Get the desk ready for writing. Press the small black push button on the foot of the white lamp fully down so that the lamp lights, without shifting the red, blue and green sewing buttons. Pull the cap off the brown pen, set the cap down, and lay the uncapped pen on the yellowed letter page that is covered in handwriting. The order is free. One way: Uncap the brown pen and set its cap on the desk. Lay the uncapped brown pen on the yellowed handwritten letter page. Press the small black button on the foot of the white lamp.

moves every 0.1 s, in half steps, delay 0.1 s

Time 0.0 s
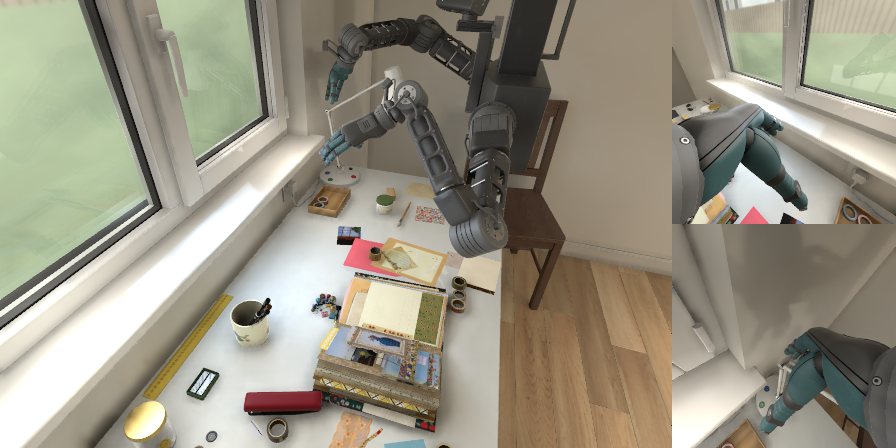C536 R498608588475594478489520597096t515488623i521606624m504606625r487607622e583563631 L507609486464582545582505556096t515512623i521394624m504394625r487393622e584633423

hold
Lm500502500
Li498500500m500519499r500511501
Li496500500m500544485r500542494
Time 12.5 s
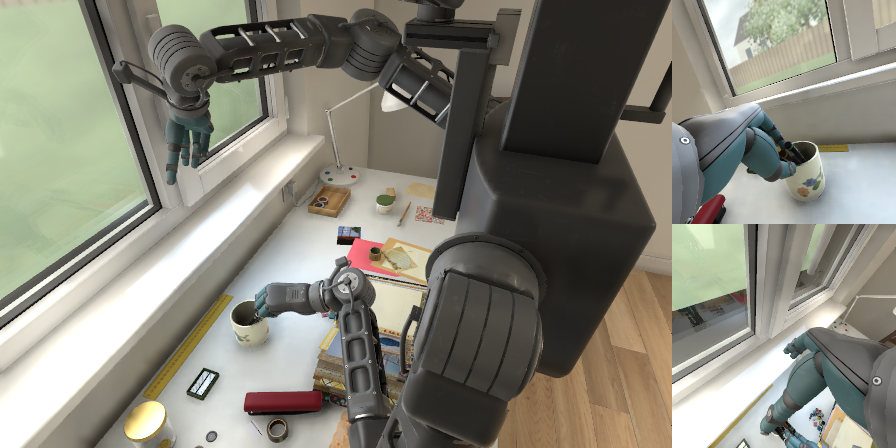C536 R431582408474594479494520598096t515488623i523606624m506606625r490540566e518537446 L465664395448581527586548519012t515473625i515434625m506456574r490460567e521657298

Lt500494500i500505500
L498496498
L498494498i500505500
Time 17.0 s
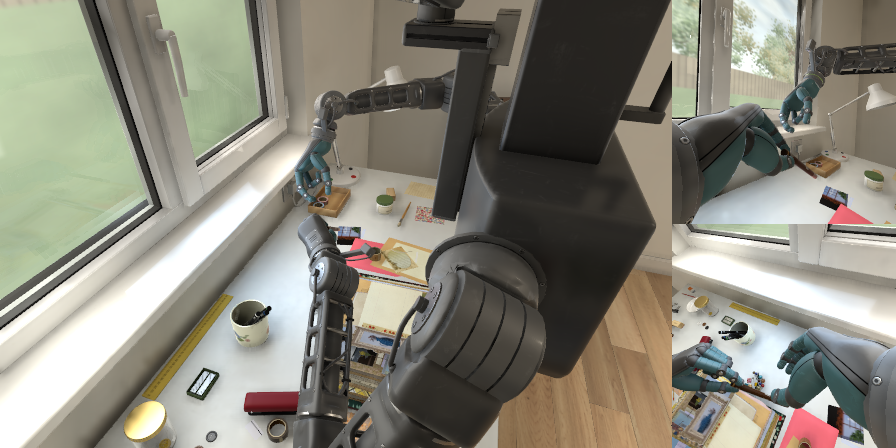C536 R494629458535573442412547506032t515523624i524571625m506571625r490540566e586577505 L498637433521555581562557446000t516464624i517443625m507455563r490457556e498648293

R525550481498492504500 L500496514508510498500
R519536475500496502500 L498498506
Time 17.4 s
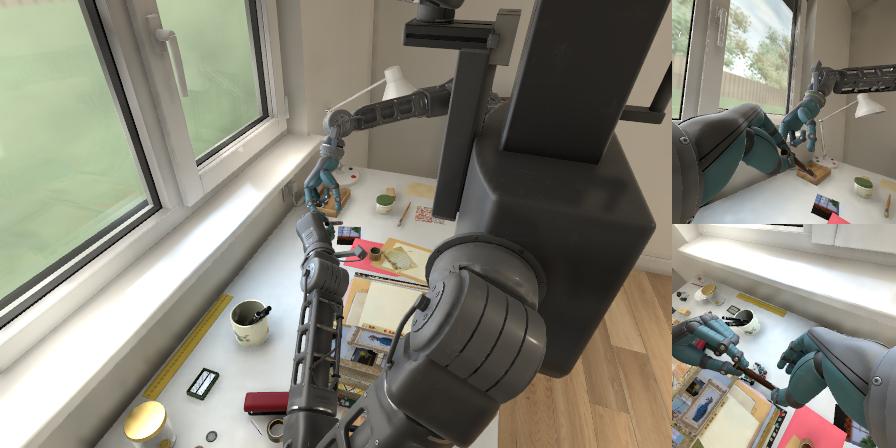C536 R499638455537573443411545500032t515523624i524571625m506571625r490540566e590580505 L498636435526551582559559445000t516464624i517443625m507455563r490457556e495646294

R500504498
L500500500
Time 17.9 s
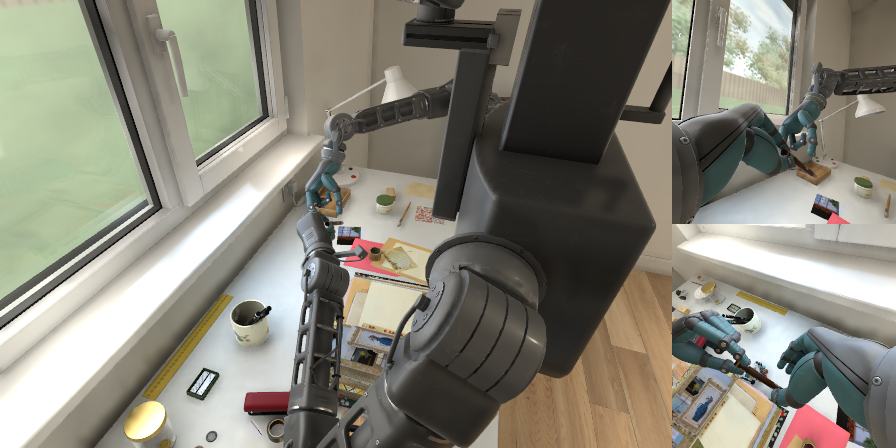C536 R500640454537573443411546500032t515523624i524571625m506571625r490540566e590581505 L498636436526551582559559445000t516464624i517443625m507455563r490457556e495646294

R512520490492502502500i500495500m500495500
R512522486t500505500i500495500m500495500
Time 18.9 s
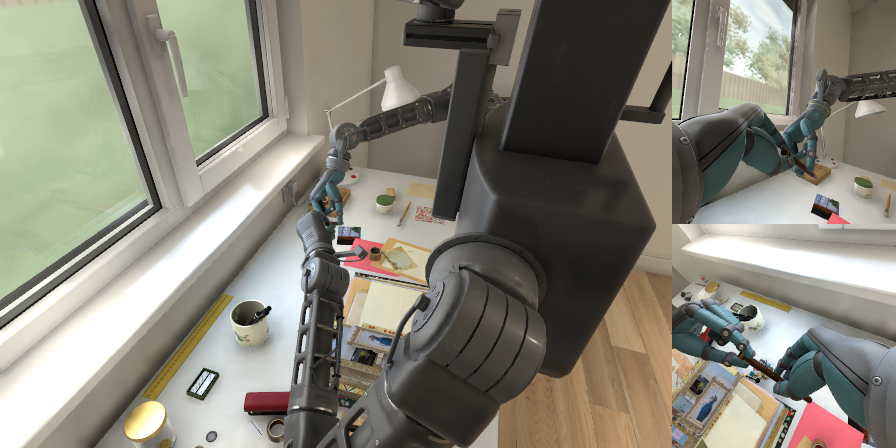C536 R502644451536571439411545499008t515533625i524556626m506556626r490540566e593582504 L498636436526551582559559445000t516464624i517443625m507455563r490457556e495646294

Rt501517495i498493497m500496497r500500497
Ri498492497m500494497r500500497
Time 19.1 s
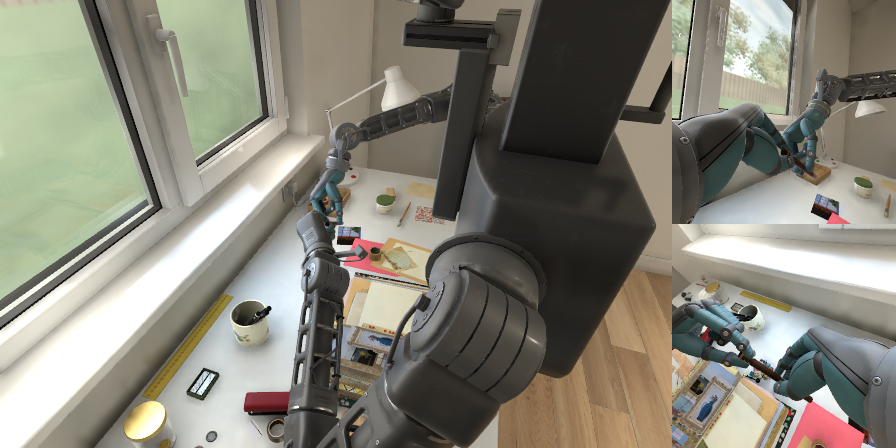C536 R502644451536571439411545499006t515535625i524556626m506556626r490540565e593582504 L498636436526551582559559445000t516464624i517443625m507455563r490457556e495646294

Rt501516495i498491497m499493497r500500497
Rr500500497
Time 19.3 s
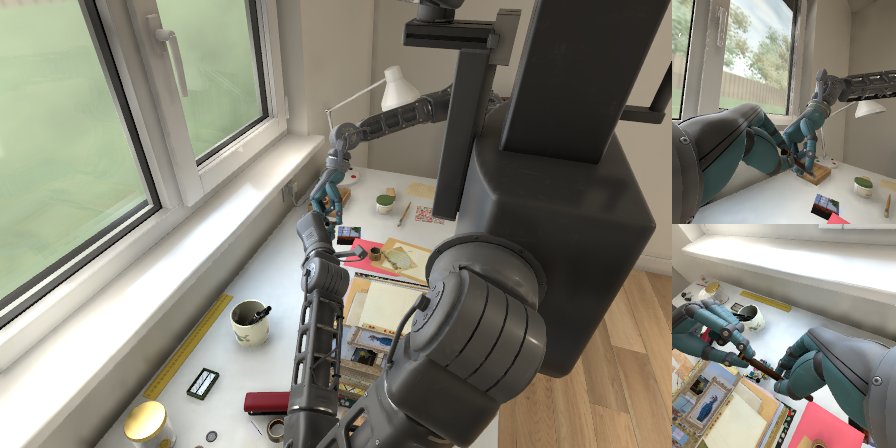C536 R502644451536571439411545499005t515536625i524556626m506556625r490540563e593582504 L498636436526551582559559445000t516464624i517443625m507455563r490457556e495646294

Rr500500497
Rr500500497
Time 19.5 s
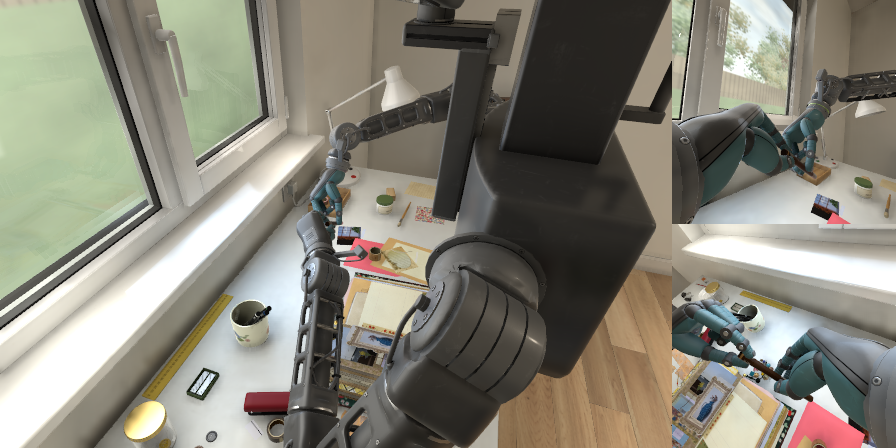C536 R502644451536571439411545499005t515536625i524556626m506556625r490540561e593582504 L498636436526551582559559445000t516464624i517443625m507455563r490457556e495646294

hold
Rt502519493i498490496m500491496r500501498 Lt504481493i502518493
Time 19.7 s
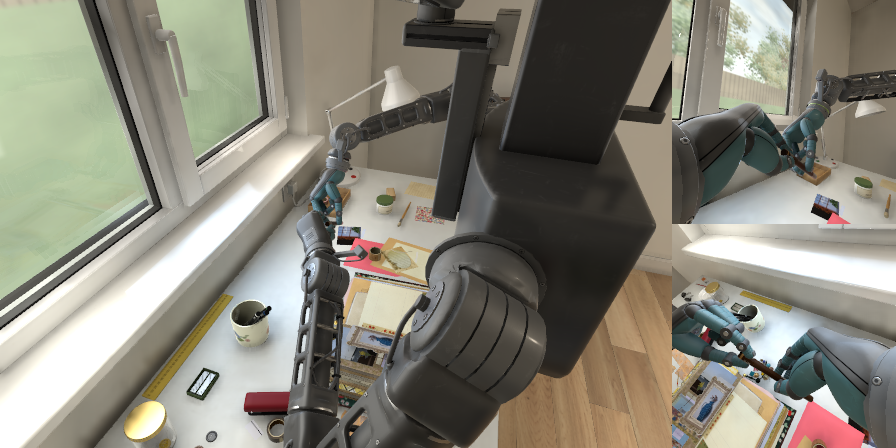C536 R502644451536571439411545499005t515536625i524556626m505556625r490540559e593582504 L498636436526551582559559445000t516464624i517443625m507455563r490457556e495646294

Rt503528487i497485493m500487493 Lt505471487i504527487m500500501r500500501
R500502500t504532485i496483493m499485492r500501498 Lt505469485i506529485
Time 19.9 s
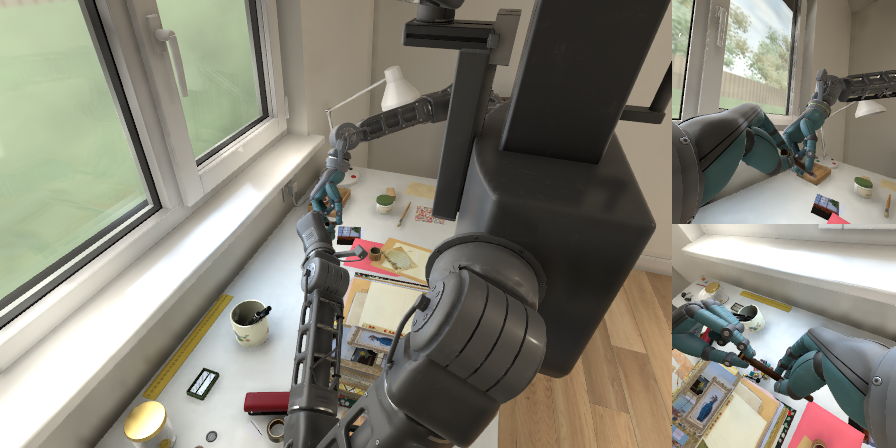C536 R502644451536571439411545499005t515536625i524556626m506556625r490541558e593582504 L498636436526551582559559445000t516464624i516443625m507455563r490457556e495646294

R502502502t504532485i496483493m499485492r500501498 L498498496t505469485i506530485
R502504506m500484492 L498496494t505469485m500500499
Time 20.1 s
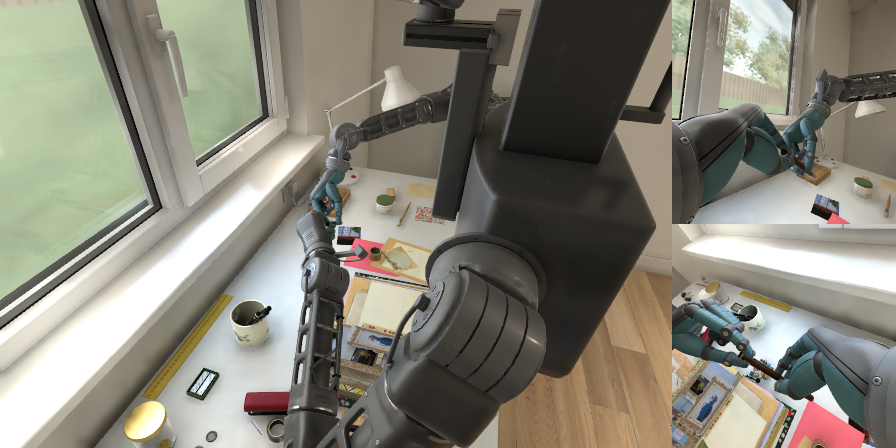C536 R502644451536571439411545499004t515537624i524555626m505556625r490542557e593582504 L498636436526551582559559445000t516463624i516443625m507455563r490457556e495646294

R504508510i497482492r500501499 L496492490r500500499
R504510514 L494490486
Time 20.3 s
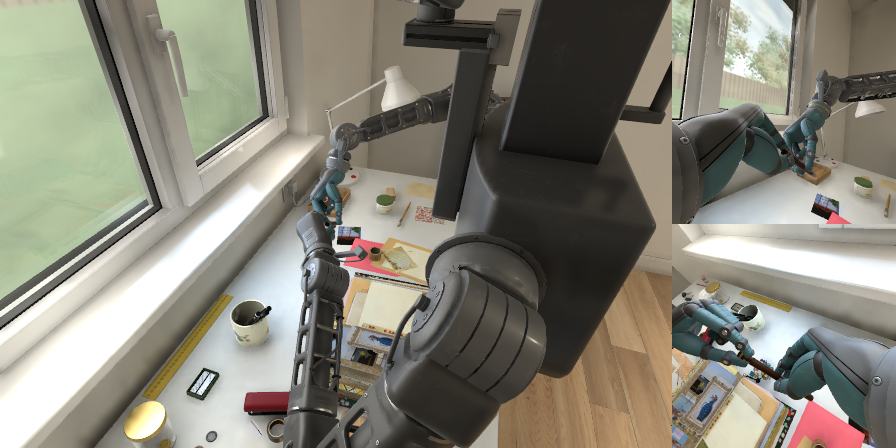C536 R502644451536571439411545499004t516537624i524556626m507556625r490542556e593582504 L498636435526551582559559445000t516463624i516443625m507455563r490457556e495646294

R504510516 L494488484
R504508514 L494488486
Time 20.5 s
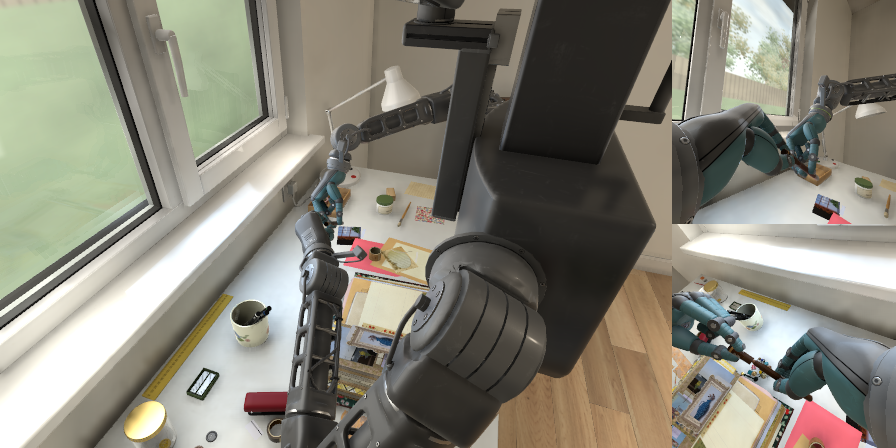C536 R503646453536571439411545499004t517537624i523555626m509555625r490543556e593582504 L497635433526551582559559445000t517463624i516443625m507455562r490457556e495645293

R504504508 L496494492
hold
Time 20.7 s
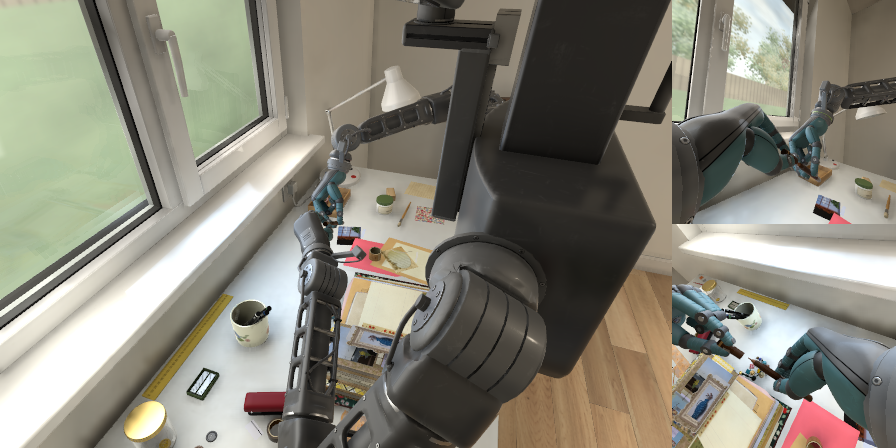C536 R503647454536571439411545499004t517537624i523555626m509555625r490543556e594582504 L496634432526551582559559445000t517463624i516443625m507455562r490457555e494645291

L502500500
hold
R502502504502502500500t501529486i497485493m496486492 L500498498t504471487i506527486
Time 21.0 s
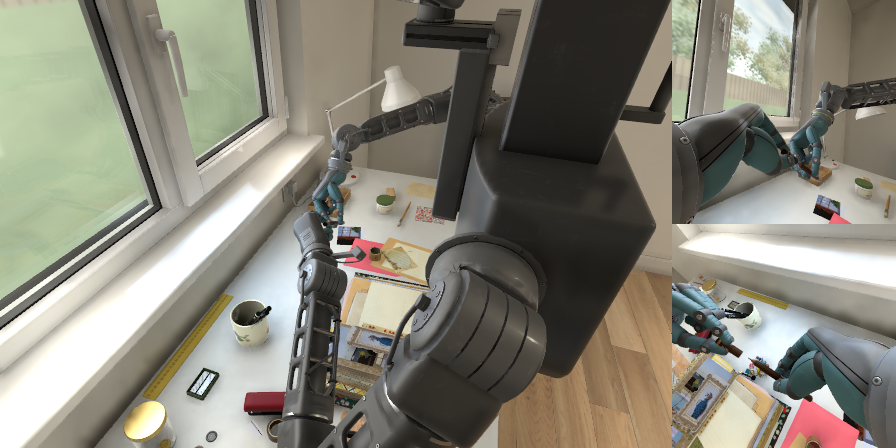C536 R503647454536571439411545499004t517537624i523555626m509555625r490543556e594582504 L497634432526551582559559445000t517463624i516443625m507455562r490457555e494644291

R509510518504504500500t500525490i498487495m496488494 L496492490494500502500t503476490i504523489
R521518537508510498500t500522491i499489495m496489494 L492490484488498506500t503479491i504520491
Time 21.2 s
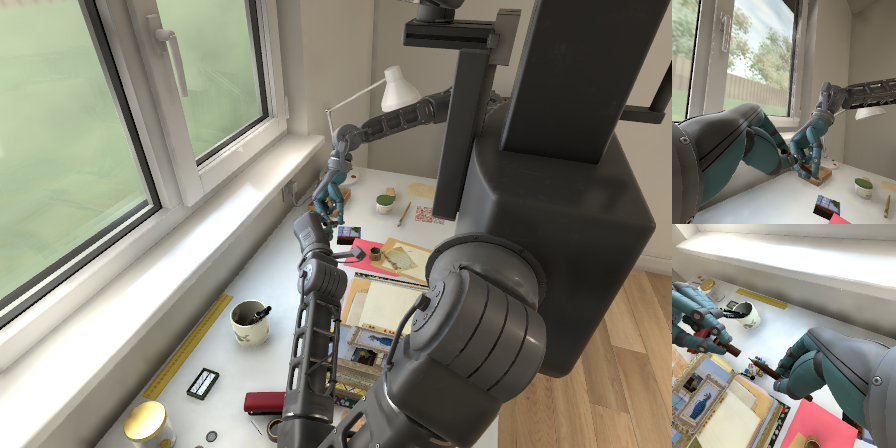C536 R504647454536571439411545500004t517537624i523555626m509555625r490543556e594582504 L497634432526551582559559445000t517463624i516443625m507455562r490457555e494644291

R536520559514518498500t500519493i499490496m498490495 L492498490480498509500t502481493i503518493
R554518576518522499500t500518494i498491497m499491496 L498514504474498511500t502483493i503517493
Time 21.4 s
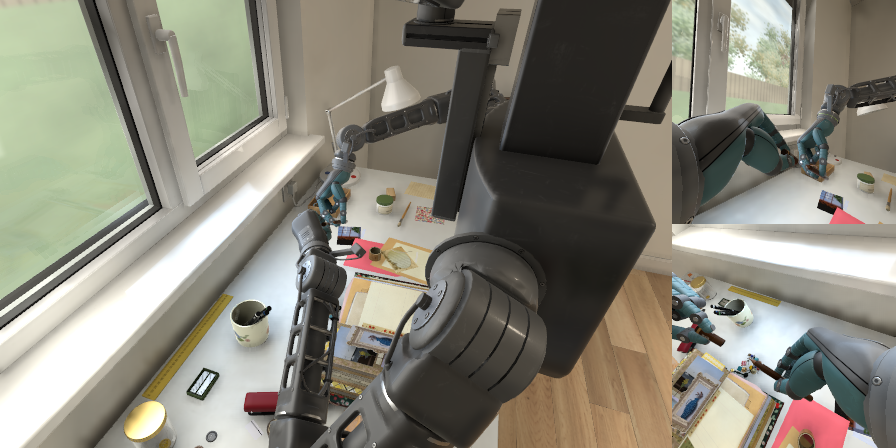C536 R505649458534572440411545504004t516537624i524555626m506556625r490543556e597582504 L496633430524555580558558443000t517463624i516443625m507455562r490457555e491642290

R565516586520526499500t500517494i498492497m500492496 L499536526470498513500t502484494i503516494
R569514586522528499500t500516494 L499556546468498515500t502485495i503515494e468484565
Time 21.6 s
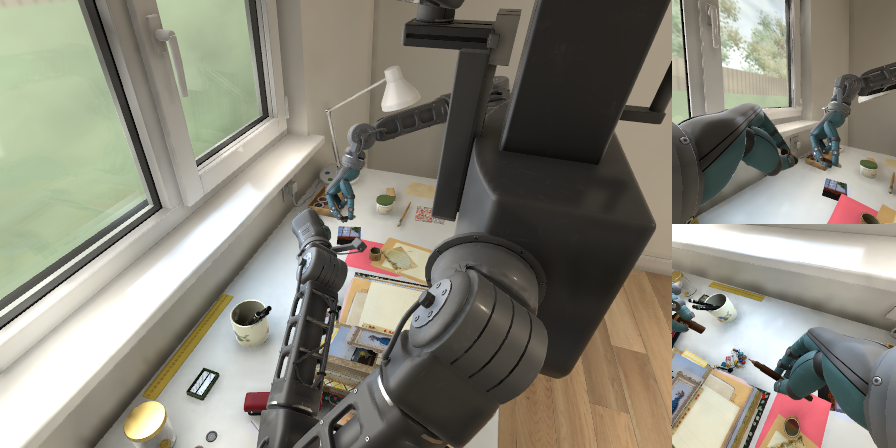C536 R511651466529576442412545514004t515536625i524555626m506556625r490543556e605581502 L495634430522563574557554438000t517463624i516443626m507455562r490457555e486639291

R569514586522530499500m500493496e583492465 L496566560470500515500i501515494e474488579
R567516584522530497500t501515495i498493498 L494570568472502515500t501486495i501514494e481488585
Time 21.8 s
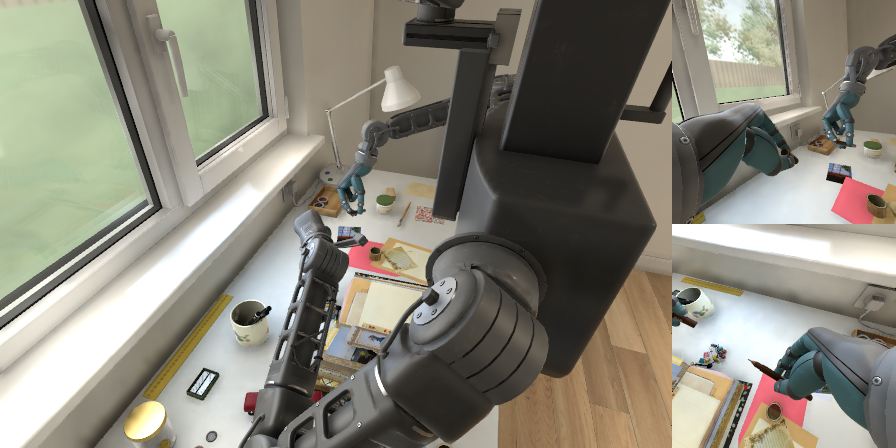C536 R520653478522582447415543530005t515536625i524555626m506556626r490543556e615579499 L495642436517575564554548430000t516464624i517443626m507455562r490457555e483638298

R567518584522530497500 L488572572472504515500i501513495
R567518584522530497500 L482568573472504515500t502486495
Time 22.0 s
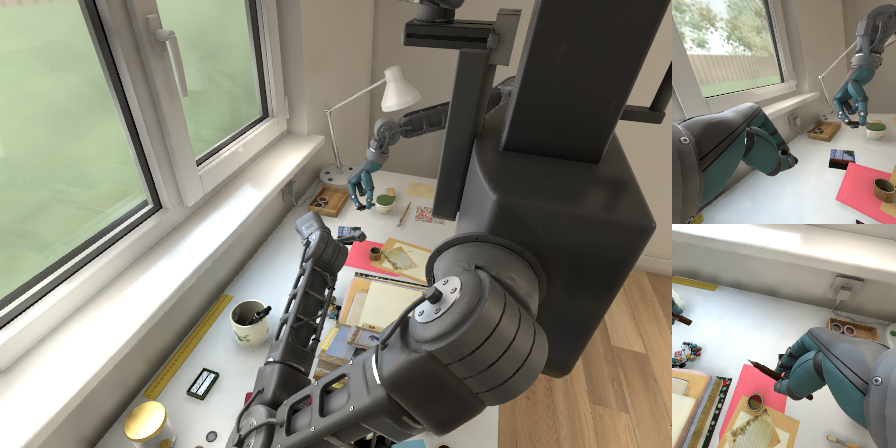C536 R526655488517586452420541543005t515536624i524555626m506556625r490543556e623579495 L494650443513582556550543425000t516464624i516443625m507455562r490457555e481637307

R565520584522528497500m499493497e553494466 L478560573470506515500
R566520582520528499500 L476552573468506515500
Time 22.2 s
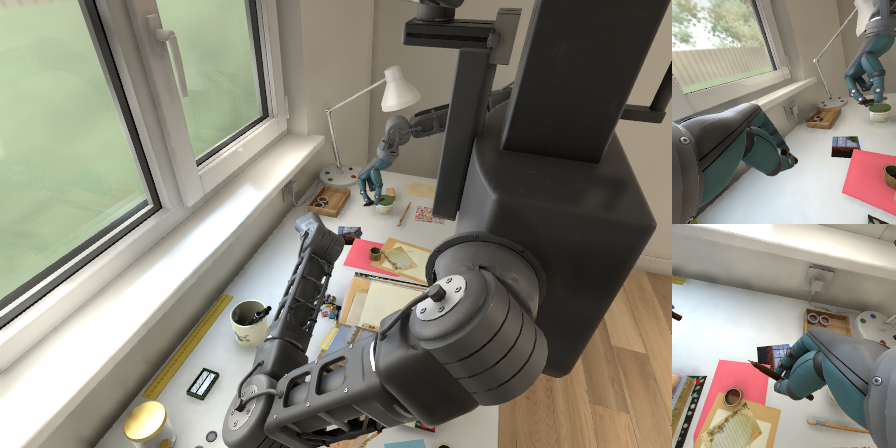C536 R533657497513589457425537555005t515536624i524555626m506556625r490543556e630577492 L491658450510588546547537420000t516464624i516443625m507455562r490457555e479634317

R566520582520530499500 L476544569468506513500
R565520584520528499500 L480538561468504511500
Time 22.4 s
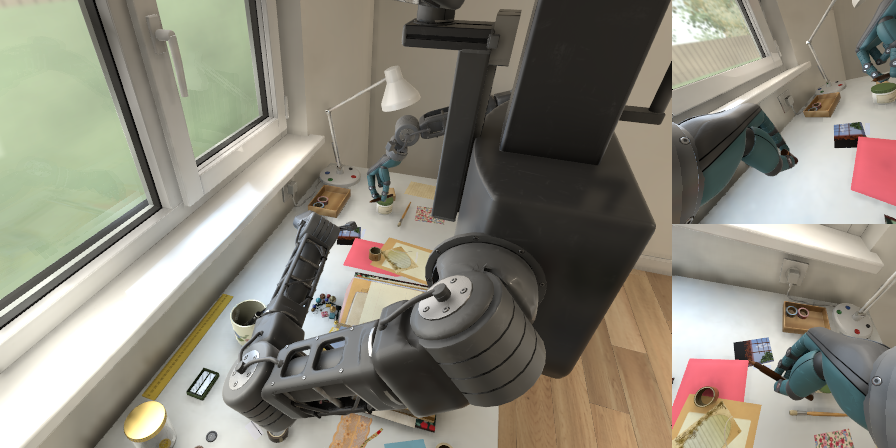C536 R539659504510592461430534563005t515536624i524556626m506556625r490543556e635577488 L489663456507592537544531416000t516464624i516443625m507455562r490457555e477630328

R565520584520528497500e525496477 L486540552466502509500e513454590
R565520584520528497500e523500479 L493544540468500507500e515450585
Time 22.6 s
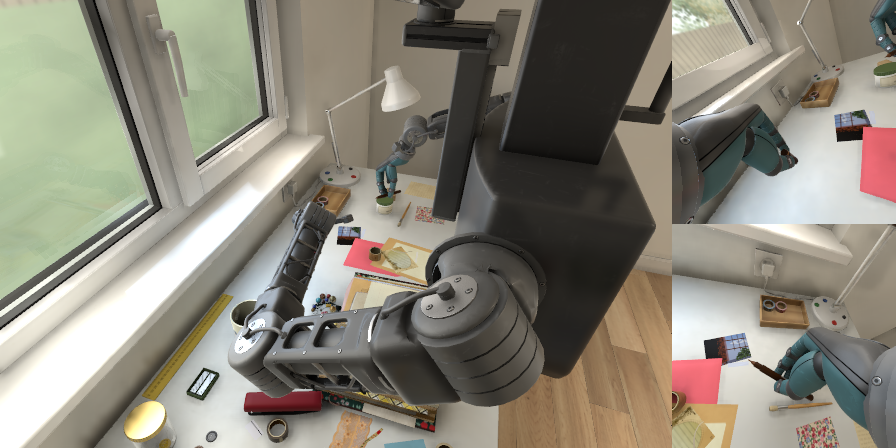C536 R547662516506595469440528574005t515536624i524556626m506556625r490543556e638575485 L486668463503597523541519411000t516464624i516443625m507455562r490457555e478625338

R568520582518526499500t500514495e519500483 L495546524474500505500e514460564
R568520580518524499500e514500486 L496548510482500505500t501487496e515480540
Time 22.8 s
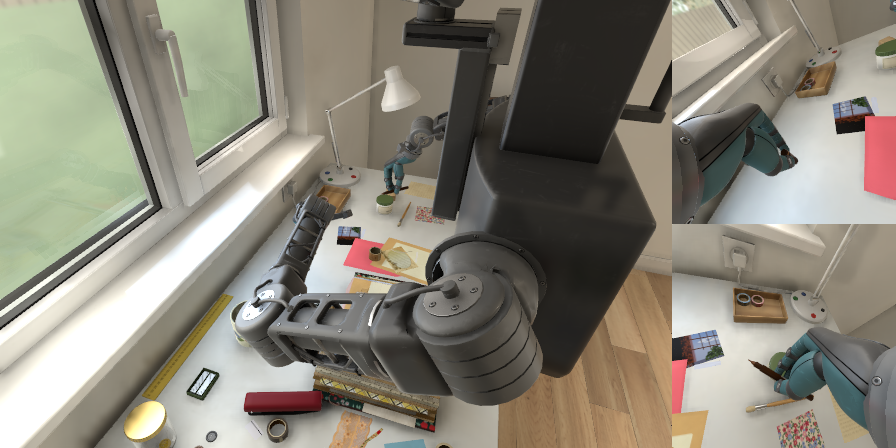C536 R554664525504597475448523582005t515536624i524556626m506556625r490543556e641575483 L485673467501599511540510409000t516464624i516443625m507455562r490457555e479620348

R568518580518524499500e512502488 L498546502
R568516582518524499500i499493497e510502490 L502538500498500500500
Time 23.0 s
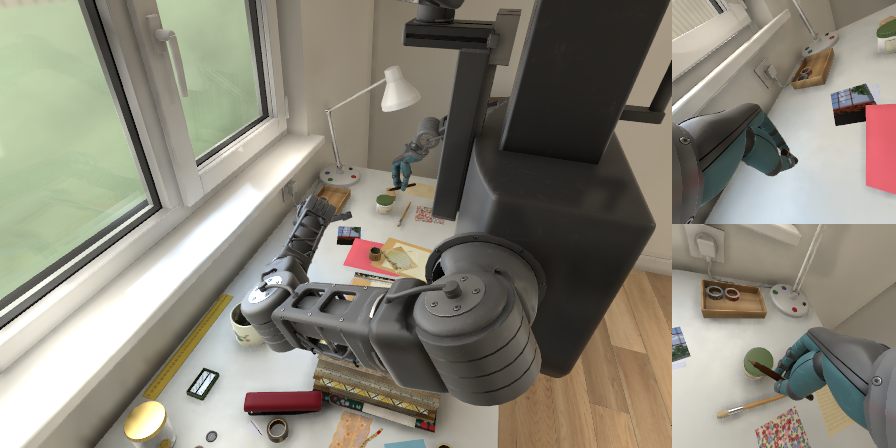C536 R561666535502598481456518588005t515536624i524555626m506556625r490543556e643575481 L484678467500600505540505409000t516464624i516443625m507455562r490457555e481618352

R570516582516522498500e504504496 L500524500
R572516580516520498500e502506498
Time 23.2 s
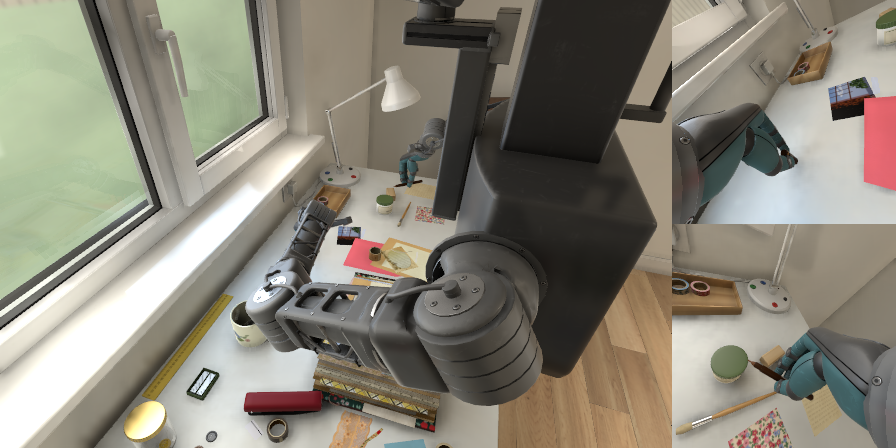C536 R567667541501599486462513591005t515536624i524555626m506556625r490543556e643576481 L485681467500600505540505408000t516464625i516443625m507455562r490457555e482618353

R572514578516520500500e500504500
R572518576514518500500e498508504
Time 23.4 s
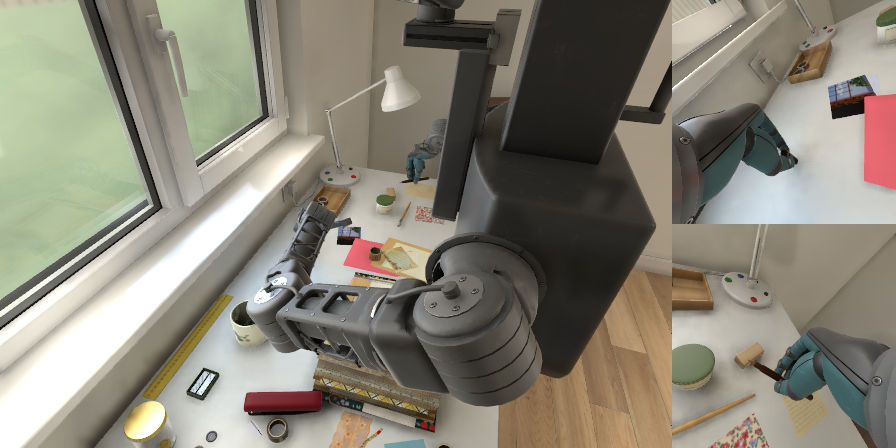C536 R574669551501600491469508595005t515536624i524555626m506556625r490543556e644576480 L484683467500600505540504409000t516464625i516443625m507455562r490457555e482619353

R572526574514516500500e494514508
R566534568514516500500e490520512 Le502502500
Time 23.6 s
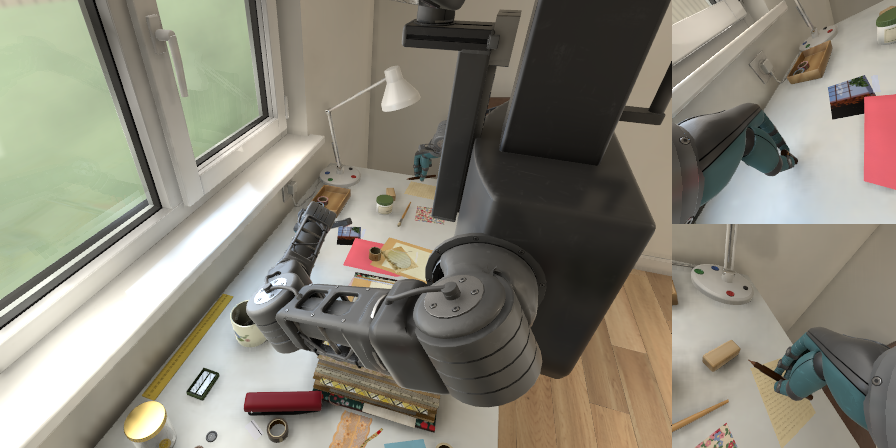C536 R582671559500600496475503597005t515536624i524555626m506556625r490543556e643577481 L484683467500600505540505409000t516464625i516443625m507455562r490457555e482619353

R543548543512510500500
R519554519508506500500
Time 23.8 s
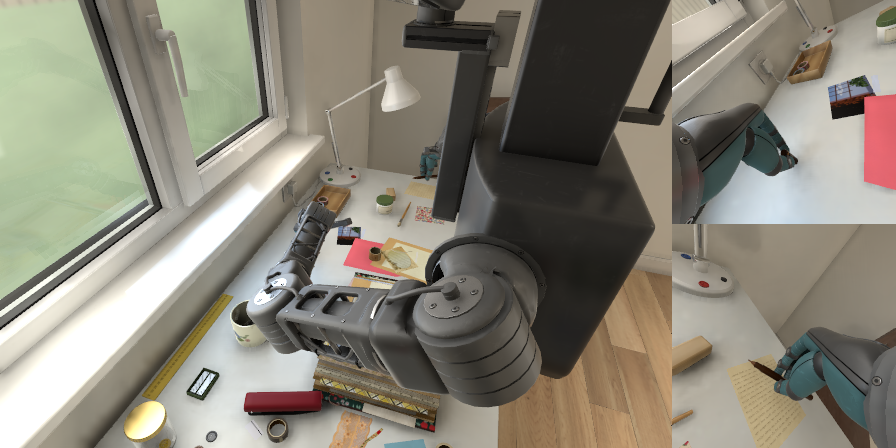C536 R589675567500600501481498598005t515536624i524555626m506556625r490543556e642579482 L484683467500600505540505409000t516464625i516443625m507455562r490457555e482620353

R504552504
R500542500 L500500500
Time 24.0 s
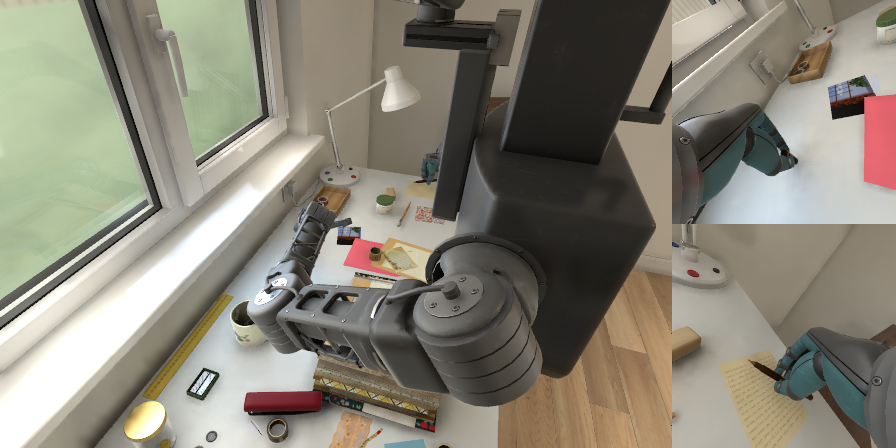C536 R592681570499600505483495598005t515536624i524555626m506556625r490543556e640581484 L484683467500600505540505409000t516464625i516443625m507455562r490457555e483619353

R500524500
hold
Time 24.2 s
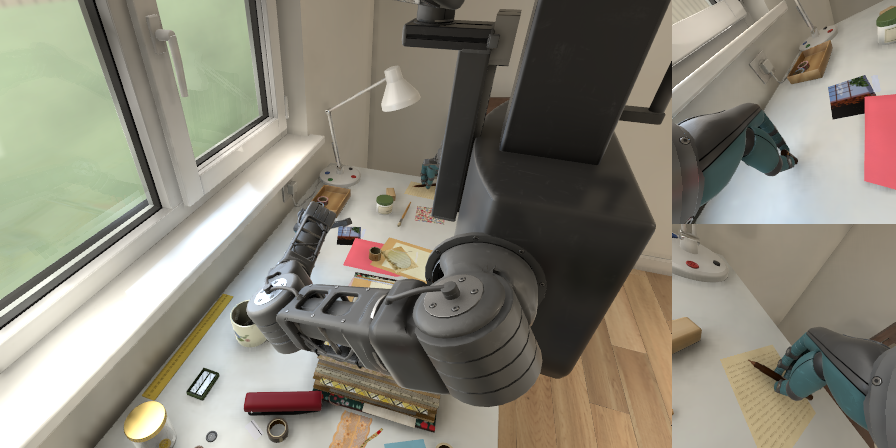C536 R592686570500600505484495599005t515536624i524555626m506556625r490543556e638583485 L484683467500600505540505409000t516464625i516443625m507455562r490457555e483619353

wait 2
R500502498 L500502500
R500506496 L500504500
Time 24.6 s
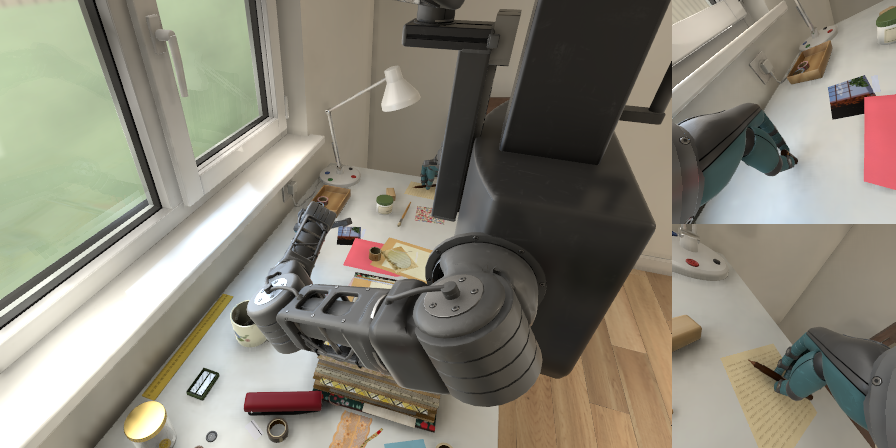C536 R592686570500600505484495599005t515536624i524555626m506556625r490543556e638583486 L484683467500600505540505409000t516464625i516443625m507455562r490457555e483619353

R498508494 L500508500
R498508494 L500508500
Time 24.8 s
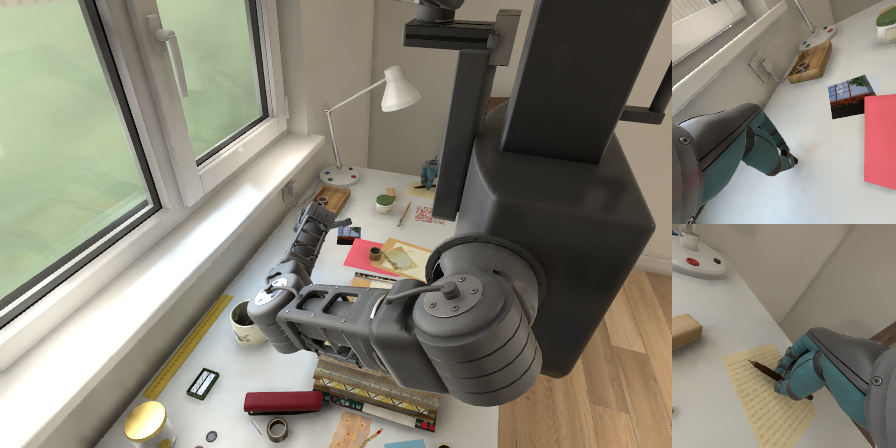C536 R592687569500600505484495599005t515536624i524555626m506556625r490543556e638583485 L484683467500600505540505409000t516464625i516443625m507455562r490457555e483620353

R498508494 L500508500
R500508494 L500508500
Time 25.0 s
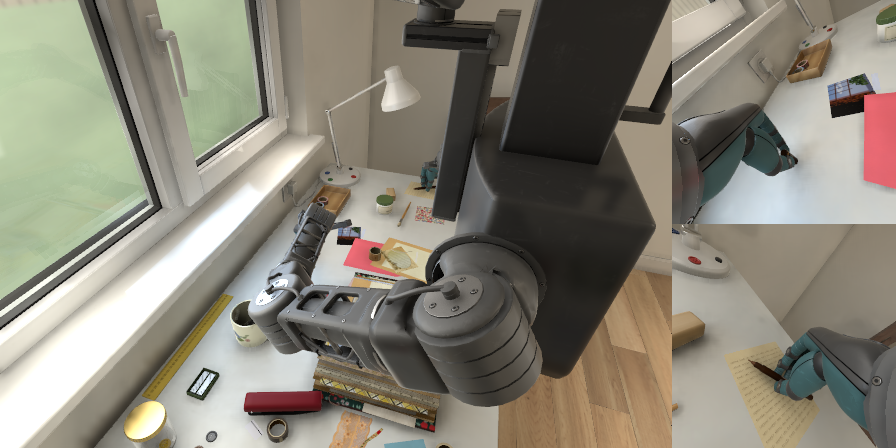C536 R592688569500600505484495599005t515536624i524555626m506556625r490543556e638584485 L484684467500600505540505409000t516464625i516443625m507455562r490457555e483620353

R500500500 L500498500
hold
